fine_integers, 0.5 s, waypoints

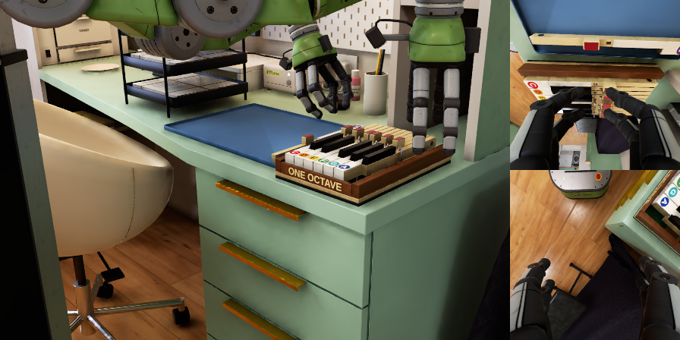R 553 94 176, 0 0 -100, 0 100 0, 126, tips 18 -74 147, 18 74 147, -18 74 147, -18 -74 147. L 397 453 112, 37 -26 -89, 59 81 0, 30, tips 19 23 146, 18 -23 147, -18 -22 146, -18 22 146. Base. Camera 472 -701 407, -19 92 -35, 98 19 -3
55331,9388,17610,-3,-31386,24,12610,1842,-7382,14668,1842,7364,14674,-1842,7364,14674,-1842,-7364,14674,39713,45258,11167,8279,25522,-1935,2975,1872,2273,14635,1842,-2302,14678,-1842,-2210,14622,-1842,2198,14638,0,0,0

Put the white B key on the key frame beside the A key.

55340,9404,17617,-8,-31400,10,12610,1842,-7381,14668,1842,7362,14674,-1842,7362,14674,-1842,-7362,14674,35776,47091,9164,8317,25565,-1981,3004,1888,2293,14633,1842,-2263,14686,-1842,-2178,14621,-1842,2256,14641,3,15,-3
